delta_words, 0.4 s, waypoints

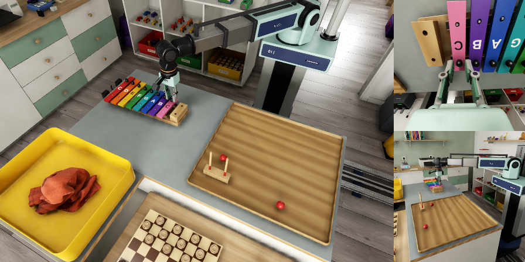R -116 738 830, 0 100 0, -88 0 48, 24. Camera 812, 0 76 65, 100 0 0

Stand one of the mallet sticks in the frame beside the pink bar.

R right 23 up 67 near 49 ccw 3
